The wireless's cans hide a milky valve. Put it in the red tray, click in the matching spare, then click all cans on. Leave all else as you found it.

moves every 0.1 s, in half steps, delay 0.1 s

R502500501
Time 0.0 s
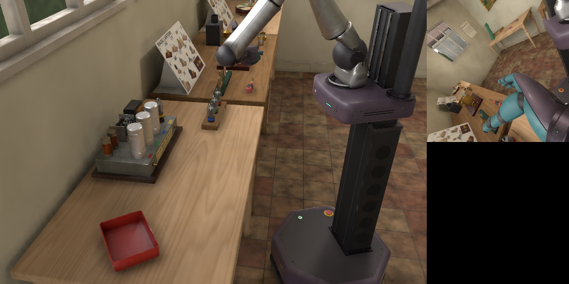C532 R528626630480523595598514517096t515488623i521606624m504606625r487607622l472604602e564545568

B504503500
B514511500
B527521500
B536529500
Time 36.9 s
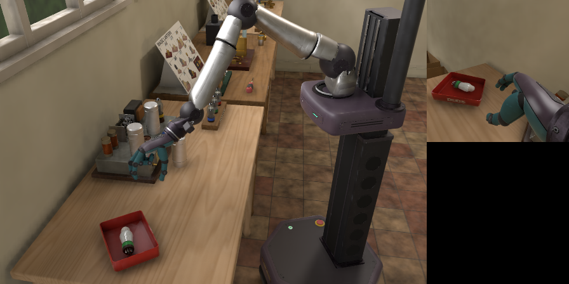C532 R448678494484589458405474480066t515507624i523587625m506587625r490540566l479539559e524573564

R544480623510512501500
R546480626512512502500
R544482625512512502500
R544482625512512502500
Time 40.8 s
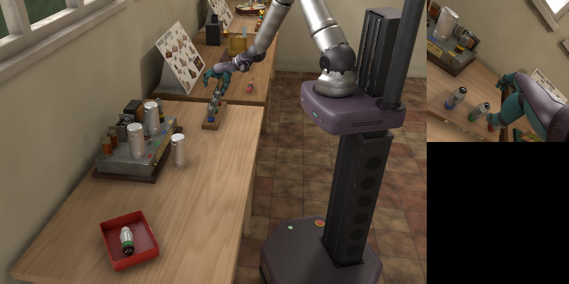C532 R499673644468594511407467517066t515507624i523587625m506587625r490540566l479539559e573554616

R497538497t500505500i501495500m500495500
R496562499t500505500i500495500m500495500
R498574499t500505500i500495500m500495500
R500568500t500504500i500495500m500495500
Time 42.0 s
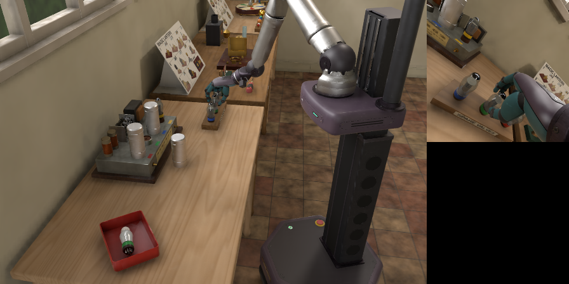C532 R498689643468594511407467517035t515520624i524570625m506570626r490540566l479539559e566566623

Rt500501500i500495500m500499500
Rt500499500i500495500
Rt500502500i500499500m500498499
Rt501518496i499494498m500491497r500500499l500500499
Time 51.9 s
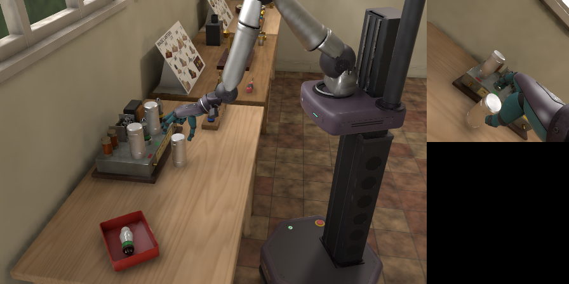C532 R465679552466594502406466504075t515502624i524592626m506592626r490540566l478539560e535557557

R502532501t500505500i500496500m500495500
Rt500504500m500495500
Rt500504500i500496500m500495500
Rt500504500i500496500m500495500
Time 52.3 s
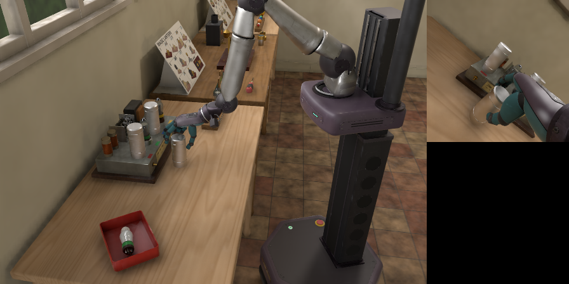C532 R465687552466594502406466504064t515508624i524587626m506587626r490540566l478539560e530563557

Rt500504500i500496500m500495500
Rt500504500i500496500m500494500
Rt500504500i500496500m500494500
Rt500499500i500495500m500500499
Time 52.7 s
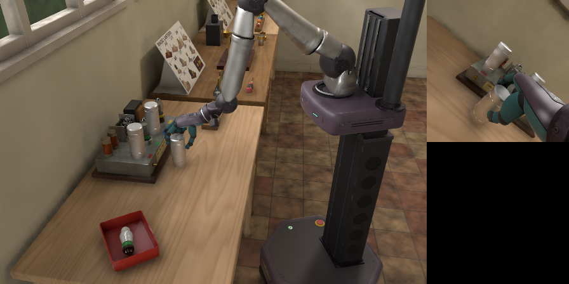C532 R465687552466594502406466504056t515511624i524583626m506581626r490540566l478539560e530563557

Ri500495500
Rt500501500i500500499m500498499
Rt500514499i499496499m500492499r500500499l500500499
Rt502527495i499490498m500486497r500500497l501500497
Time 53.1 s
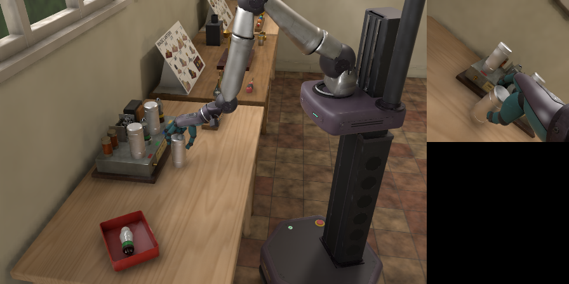C532 R465687552466594502406466504055t515510624i524579626m506580625r490540566l478539560e530563557

Rt502535492i499485498m500483496
Ri499485498r500500497
Rt502534492i498483497m499481495r500500497l501501497
hold
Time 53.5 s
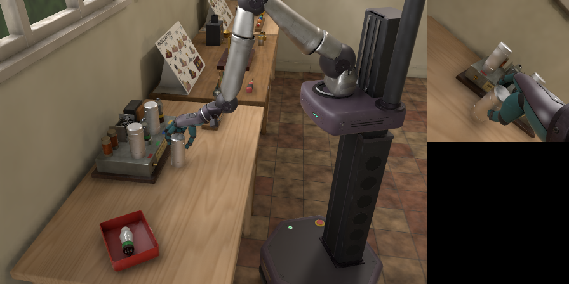C532 R465687552466594502406466504049t516514624i524578625m506578625r490540563l479539557e530563557

Rr500500497
Rt502535491r500500497l500500498
hold
Rr500501497l500500498
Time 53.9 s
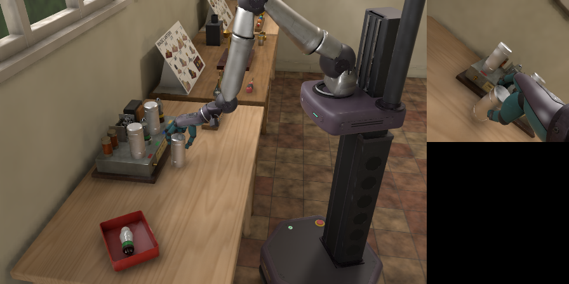C532 R465687552466594502406466504049t516514625i523577625m505577625r490540560l479540554e531563557

R502502501
hold
Rr499501499l500501499
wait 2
R500482500m501482495r500501499l500501499
R499462502
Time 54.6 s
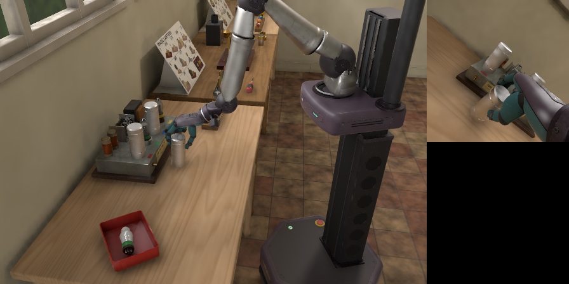C532 R465687552466594502406466504049t516514624i523577625m505577625r490541557l479541552e530563557

R492430506
R486406510
R477386514499502497500
R470376514
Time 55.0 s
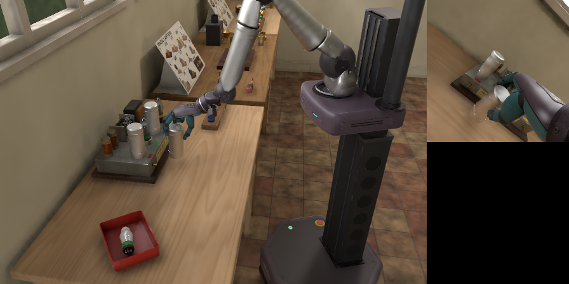C532 R463675553466594502406466504049t516514625i524577625m506577625r490542556l478542551e537556558

R464372516499502496500
R459374516501502496500
R452376518
R443382520501504498500
